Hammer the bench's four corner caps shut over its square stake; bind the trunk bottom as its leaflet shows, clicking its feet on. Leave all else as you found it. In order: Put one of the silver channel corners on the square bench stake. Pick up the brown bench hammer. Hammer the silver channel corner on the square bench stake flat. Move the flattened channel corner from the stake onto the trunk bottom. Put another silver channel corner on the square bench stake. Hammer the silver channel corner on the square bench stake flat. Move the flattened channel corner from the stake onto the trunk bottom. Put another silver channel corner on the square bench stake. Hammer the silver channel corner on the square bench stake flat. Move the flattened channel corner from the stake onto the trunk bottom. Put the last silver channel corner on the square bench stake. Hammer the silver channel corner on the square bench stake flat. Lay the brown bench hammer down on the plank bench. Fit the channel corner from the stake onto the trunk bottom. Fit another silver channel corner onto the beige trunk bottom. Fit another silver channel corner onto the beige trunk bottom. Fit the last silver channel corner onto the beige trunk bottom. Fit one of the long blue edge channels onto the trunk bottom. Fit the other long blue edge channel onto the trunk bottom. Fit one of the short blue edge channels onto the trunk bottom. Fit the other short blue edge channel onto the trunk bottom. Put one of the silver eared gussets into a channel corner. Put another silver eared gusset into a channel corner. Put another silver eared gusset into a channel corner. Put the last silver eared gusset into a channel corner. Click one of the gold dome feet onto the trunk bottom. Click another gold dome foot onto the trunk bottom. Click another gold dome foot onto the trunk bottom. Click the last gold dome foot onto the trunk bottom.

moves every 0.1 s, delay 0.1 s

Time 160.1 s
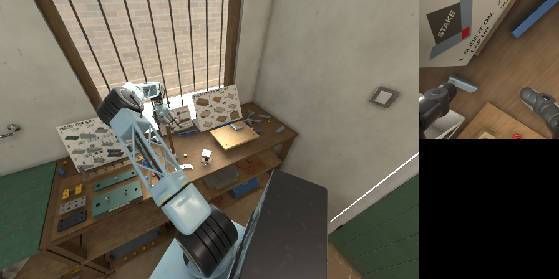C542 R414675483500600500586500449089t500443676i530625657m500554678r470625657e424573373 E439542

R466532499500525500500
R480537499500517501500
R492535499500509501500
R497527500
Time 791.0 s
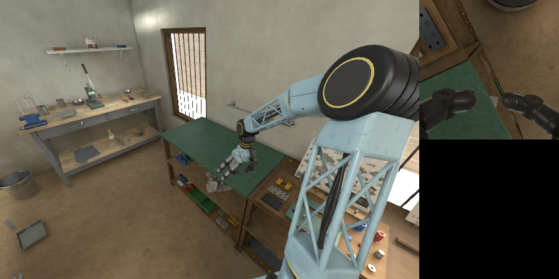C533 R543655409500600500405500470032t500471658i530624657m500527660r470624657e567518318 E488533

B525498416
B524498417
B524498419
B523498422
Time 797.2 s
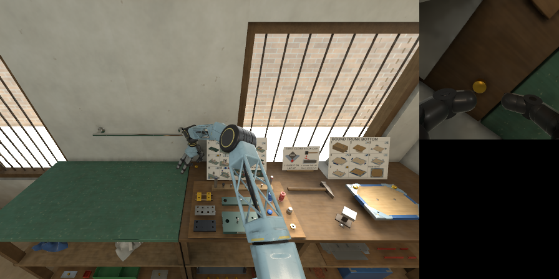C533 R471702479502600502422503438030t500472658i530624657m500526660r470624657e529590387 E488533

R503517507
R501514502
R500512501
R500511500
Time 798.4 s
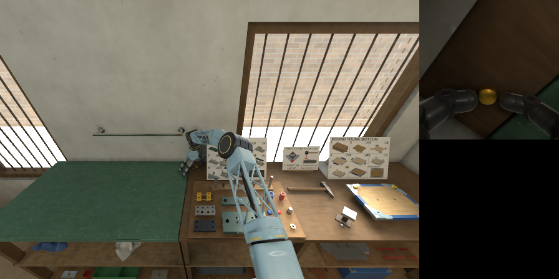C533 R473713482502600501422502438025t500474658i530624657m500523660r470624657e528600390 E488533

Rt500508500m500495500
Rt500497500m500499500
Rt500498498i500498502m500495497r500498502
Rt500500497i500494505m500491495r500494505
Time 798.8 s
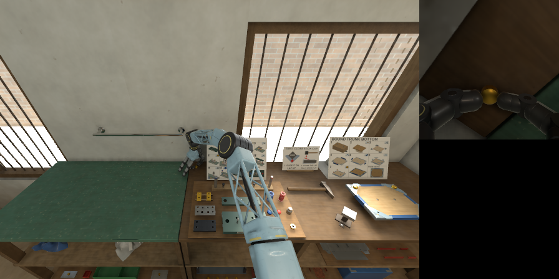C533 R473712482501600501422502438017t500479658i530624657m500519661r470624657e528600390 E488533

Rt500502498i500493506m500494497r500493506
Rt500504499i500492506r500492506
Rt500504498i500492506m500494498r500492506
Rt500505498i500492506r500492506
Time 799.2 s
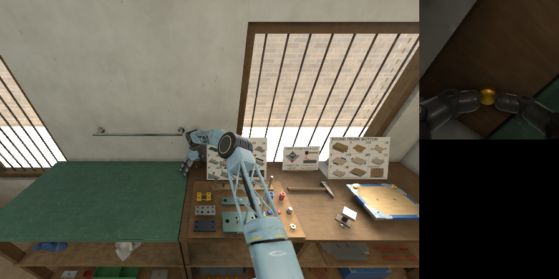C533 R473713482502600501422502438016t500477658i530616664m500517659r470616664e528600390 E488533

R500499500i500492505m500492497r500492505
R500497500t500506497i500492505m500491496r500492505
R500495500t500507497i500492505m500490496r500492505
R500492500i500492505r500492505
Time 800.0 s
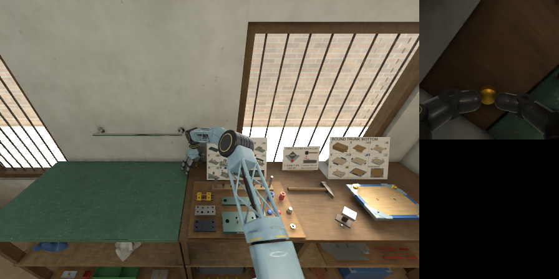C533 R472707481502600501422502438016t500478658i530597675m500517660r470597675e529596389 E488533

R498488491i500498501m500490495r500497501
R499493494
hold
hold
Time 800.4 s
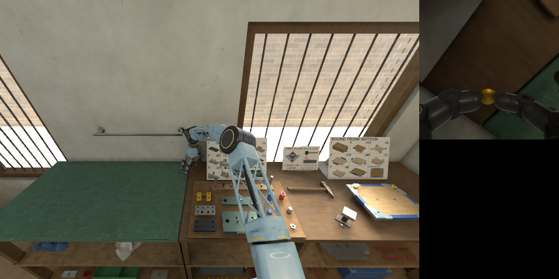C533 R472704479502600501422502438016t500478658i530595676m500517660r470595676e529592388 E488533

hold
hold
hold
R499494488
R499487475e512473491
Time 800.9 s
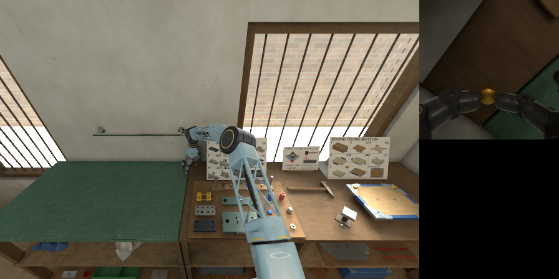C533 R472704477502600501422502438016t500478658i530595676m500517660r470594676e530590387 E488533

R499479465
R501477461
R501472458
R503466456
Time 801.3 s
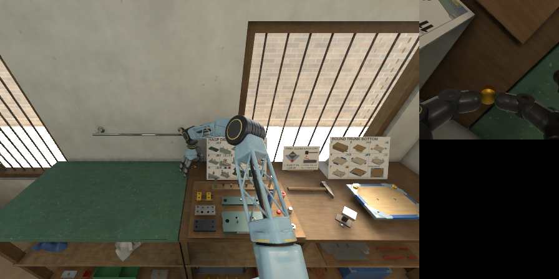C533 R472696464502600502422502438016t500478658i530595676m500517660r470594676e534577382 E488533

R504462455
R505463454
R513467454
R522472455
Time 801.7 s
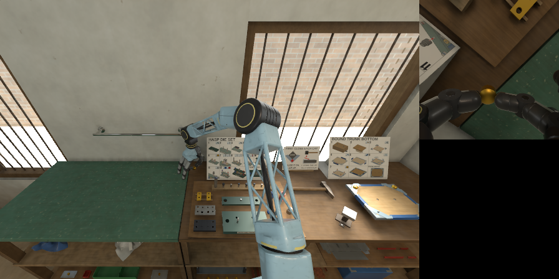C533 R475680443502600502422503438016t500478658i530595676m500517660r470594676e541552367 E488533

R529475455
R530476454e526464465
R530476454498501500500e525465463
R532476457e521467460
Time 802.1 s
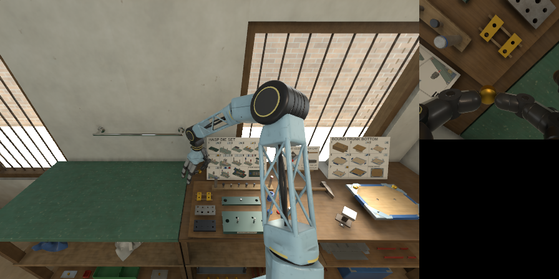C533 R487670424501600502422502438016t500478658i530595676m500517660r470594676e551537352 E488533

R537476470498505500500
R545478483499510500500
R555486490499515500500
R562494489499518500500
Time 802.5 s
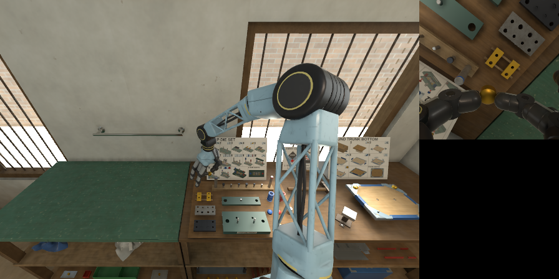C533 R505662415501600502415502448016t500478658i530595676m500517660r470594676e558526336 E488533

R565498488499520500500
R565499488499521500500
R565499488499522500500
R565500489499523500500
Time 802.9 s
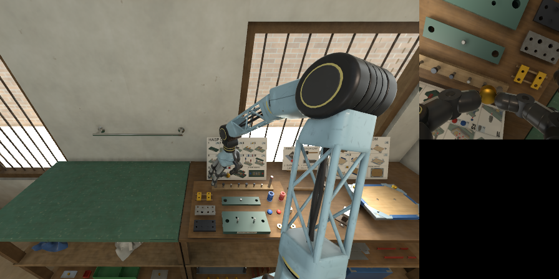C533 R528662411501600501404501472016t500478658i530595676m500517660r470594676e563522328 E488533

R565500488499524500500
R565500488500525499500
R565500488500526499500
R564499488500527499500
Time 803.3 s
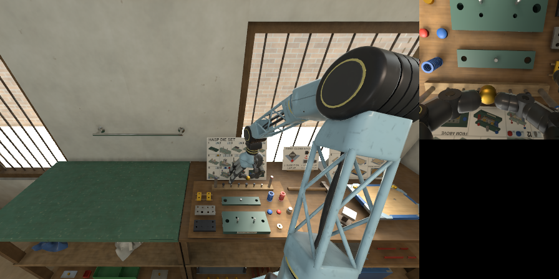C533 R558662406501600500401501511016t500478658i530595676m500517660r470594676e569518318 E488533

R565499488499527500500e515498489
R565500488499528500500e516500491
R565501488500528499500e515501493
R564500488500528499500
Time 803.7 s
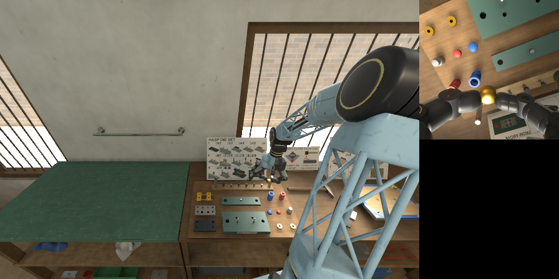C533 R585662401500600500413500549016t500478658i530595676m500517660r470594676e575518314 E488533

R564499487500529499500
R565500488500530499500
R565500489500529499500
R564500488500529499500
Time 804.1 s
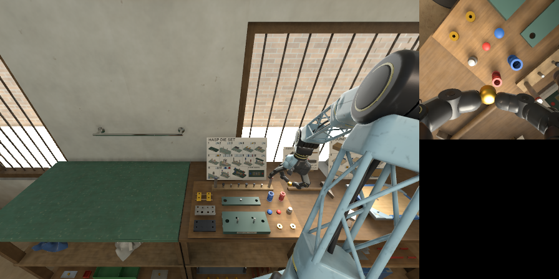C533 R612662397500600499441500581016t500478658i530595676m500517660r470594676e582519313 E488533

R564500488500529499500
R564500488500529500500
R564500488500529500500
R565500488500528499500t500506497m500489494
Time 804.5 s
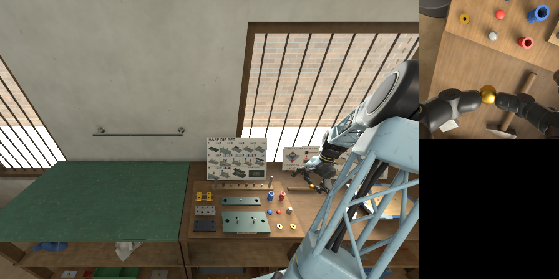C533 R636662393499600500474500597016t500478658i530595676m500517660r470594676e588522314 E488533

R565500488500528499500
R564500488500527499500
R564500487500527499500
R564500488500526499500e528518505
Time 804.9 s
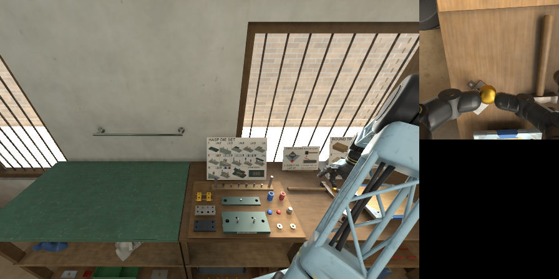C533 R663662388499600499514501599016t500478658i530595676m500517660r470594676e597527317 E488533

R564500488500525499500
R565500488500524499500
R564500489500524499500
R564501488500523499500
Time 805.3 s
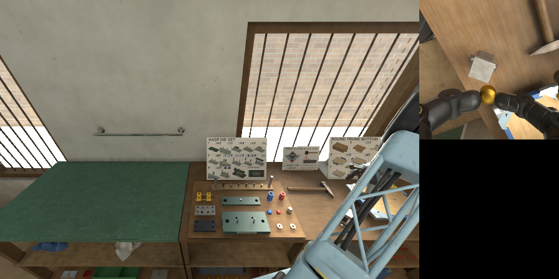C533 R693661383499600500552501585016t500478658i530595676m500517660r470594676e613538321 E488533

R564504488500521499500
R563509488500520499500
R556523490500519498500
R547537491500517498500
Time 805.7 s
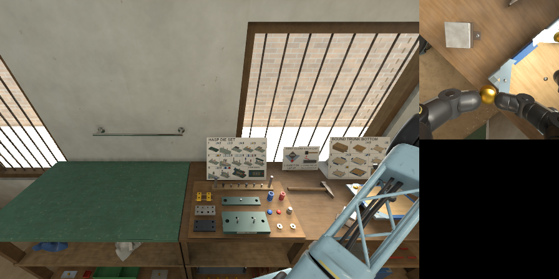C533 R716664379499600499573501569016t500478658i530595676m500517660r470594676e623549324 E488533

R531547494501512499500
R517549497501507499500
R505542499
R500531501
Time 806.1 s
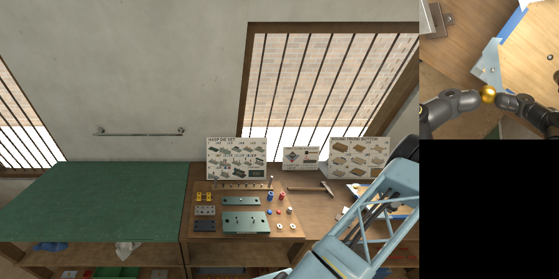C533 R728685377499600500583501556016t500478658i530595676m500517660r470594676e636567328 E488533

R499515500
R499505500
hold
hold
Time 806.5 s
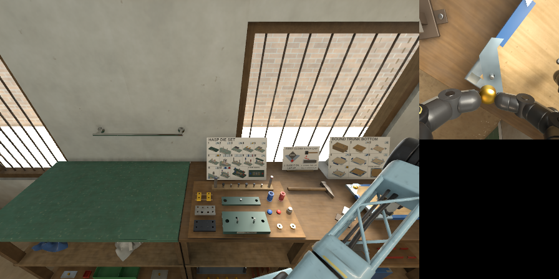C533 R728689377500600500582500557016t500478658i530595676m500517660r470594676e636568329 E488533

R498503506
R496506512499500500500
R496508512
R498508507
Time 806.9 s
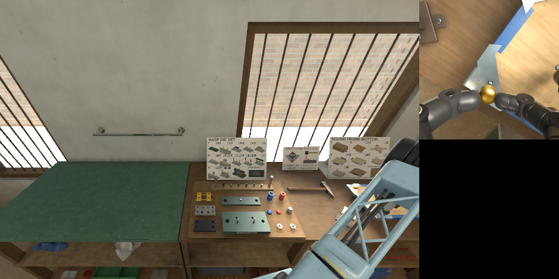C533 R727690380500600499582501557016t500478658i530595676m500517660r470594676e636569330 E488533

R500507501
R500507500
R500507500
R500506500
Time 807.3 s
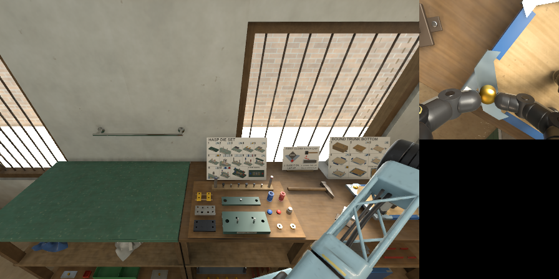C533 R726693381500600499582501557016t500478658i530595676m500517660r470594676e636571332 E488533

hold
hold
R499503500499500502500
hold
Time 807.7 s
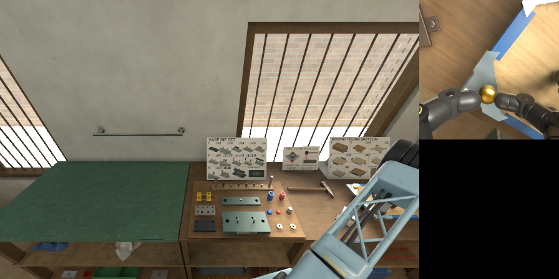C533 R727694381501600500582499557016t500478658i530595676m500517660r470595676e637571332 E488533

hold
Rt500508496i500501500m500487492r500502499
Rt500513493i500503499m500479487r500504498
R500504500t500516491i500501499m500475483r500502499
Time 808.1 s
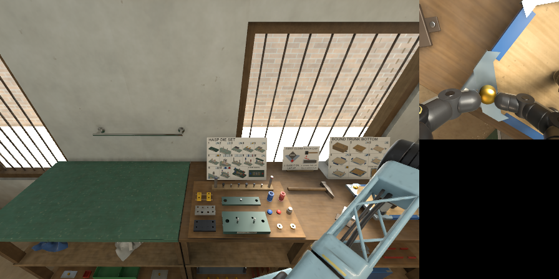C533 R727694381500600500582500557016t500478658i530597675m500517660r470596675e637571332 E488533

R500506500t500517490i500499500m500474483
R499508500t500518490i500497501m500474483r500498501
R499511500
R499513500i500496502
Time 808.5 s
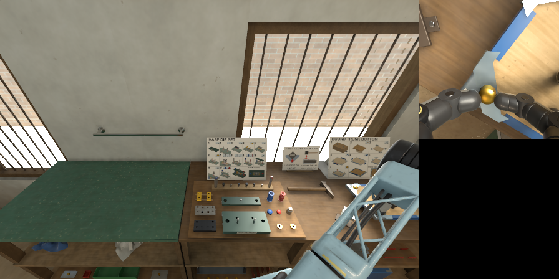C533 R727695382501600500582499557016t500478659i530598674m500516660r470597675e637572332 E488533

hold
hold
R500509500
R500507500
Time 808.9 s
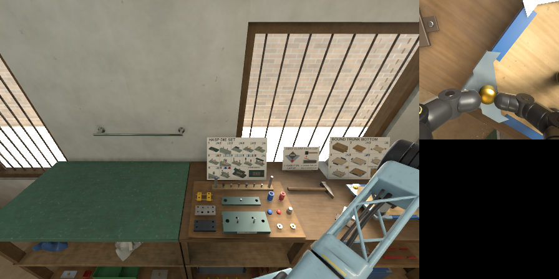C533 R727695382502600501582498557016t500478658i530599674m500517660r470598674e637571332 E488533

R500504500
R500502500
R500502500
hold
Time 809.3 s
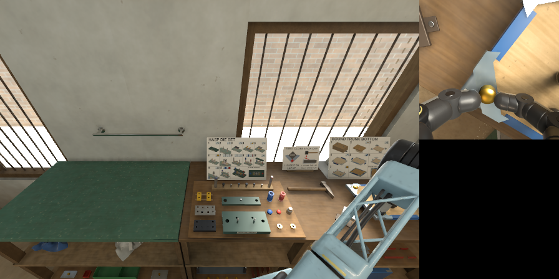C533 R727694381501600500582499557015t500478659i530599674m500516661r470598674e637571332 E488533

hold
Rt500509495i500498501m500486492r500498501
Rt500499500i500500501m500499500r500500501
R499500500i500499500m500501500r500501500
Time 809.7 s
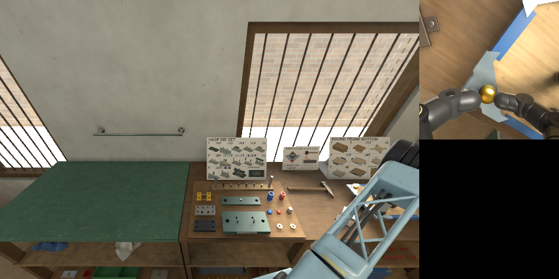C533 R727694381501600500582499557015t500478659i530599674m500516661r470598674e637571332 E488533

R499497500i500499500r500499500
R500494499i500499500r500500499
R501491497t500501500r500499500
R503488496t500502500i500511494r500512494
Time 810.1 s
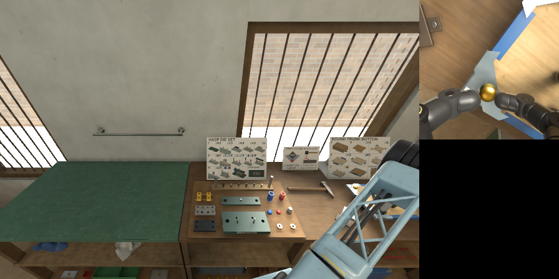C533 R726693381500600499582501557017t500477659i530598674m500517661r470598674e637571332 E488533

R504485494t500503499i500515491m500500499r500518490
R503488495i500516490r500516490
R502493497t500502499i500513491r500514490
Ri500510493r500510492
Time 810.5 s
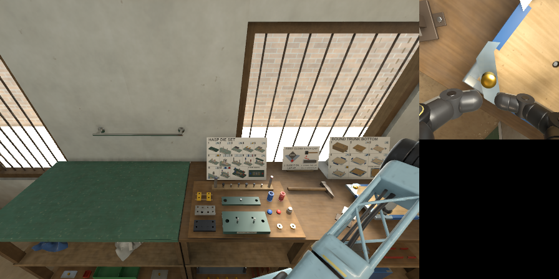C533 R728688379499600499582501557014t500480658i530614665m500517660r470614665e636570330 E488533

Ri500508494r500508494
Rt500501500i500505496
R499493500t500497500m500504500r500502498
R499482500t500493500i500502498m500508500
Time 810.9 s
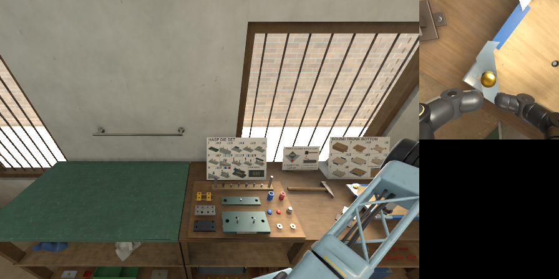C533 R728688379499600499582501557014t500480658i530623658m500517660r470625657e637570330 E488533

R499471500t500490500i500501499m500510500r500501499
R499466500t500488501m500511500r500504496
R499465500t500488502m500511501
R498465500t500488506m500512506r500504497
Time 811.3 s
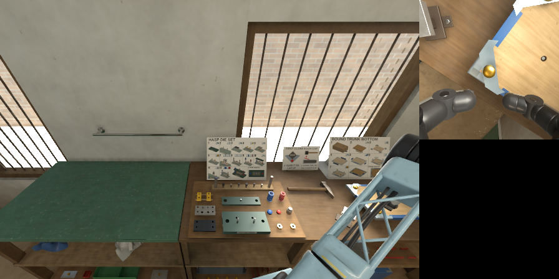C533 R728674379499600499582501557039t500468659i530624657m500530660r470622659e633563328 E488533

R497466501500496500500t500488511m500511511
R496466502500489500500t500488514m500512514r500502498
R493467502500483500500t500488512m500507510
R491467502500479500500t500489507m500510507
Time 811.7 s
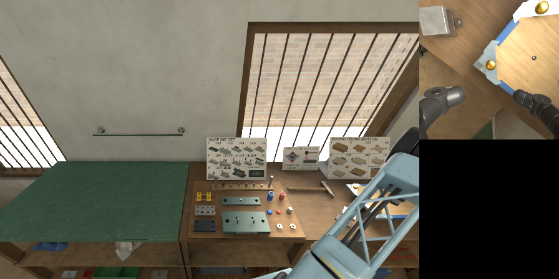C533 R726662380500600499576501565066t500455671i530624657m500544673r470625657e631559326 E488533

R488468503499476501500t500489503m500511503
R485469504499474501500t500489500m500512501e492484489
R480474506500473501500t500491499m500509500
R475480506500473500500t500495499
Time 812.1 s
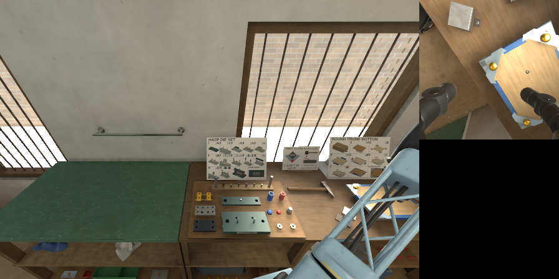C533 R720648381500600499545501590096t500439676i530624657m500558678r470625657e626550321 E488533

R470488508500473500500
R467496510500474501500
R467500509500476501500
R467502509500478501500
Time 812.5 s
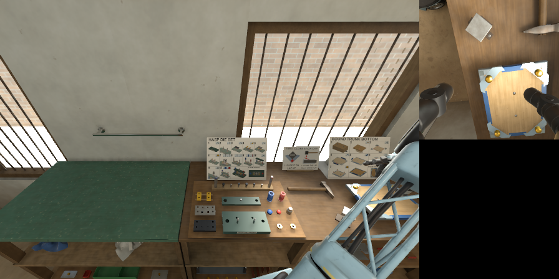C533 R709645384501600499513501599100t500437676i530624657m500560678r470625657e620543319 E488533

R472506508500482500500
R482512505499488500500
R492513503500494501500
R497507501500498501500
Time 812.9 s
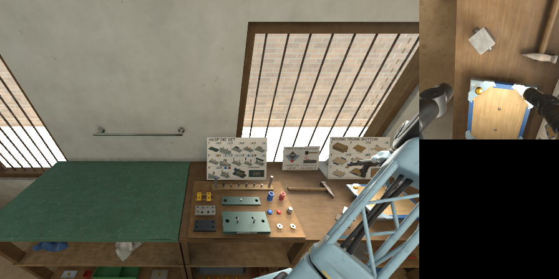C533 R699648387501600499489501599100t500437676i530624657m500560678r470625657e616539317 E488533

hold
hold
hold
hold
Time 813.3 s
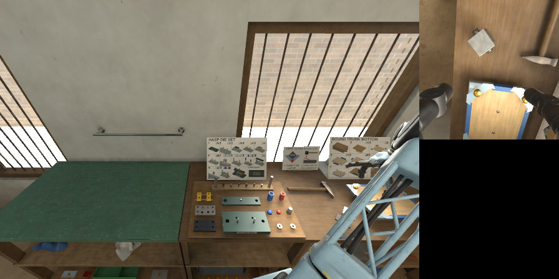C533 R698649387500600499489501599100t500437676i530624657m500560678r470625657e616539317 E488533

R500500500
hold
hold
hold
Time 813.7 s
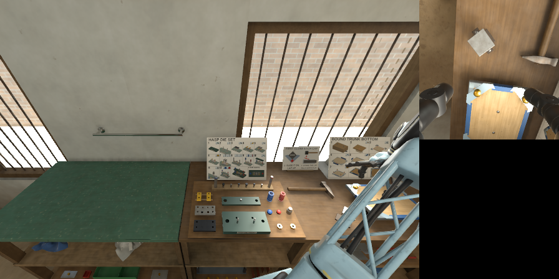C533 R698649387500600499489501599100t500437676i530624657m500560678r470625657e616539317 E488533

hold
hold
hold
hold
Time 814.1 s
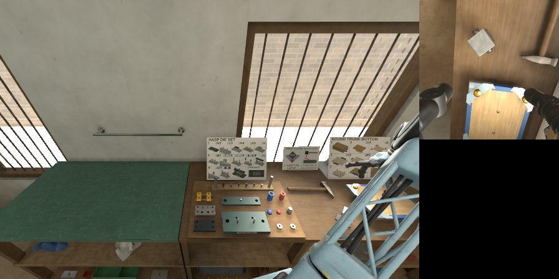C533 R698649387500600499489501599100t500437676i530624657m500560678r470625657e616539317 E488533

done
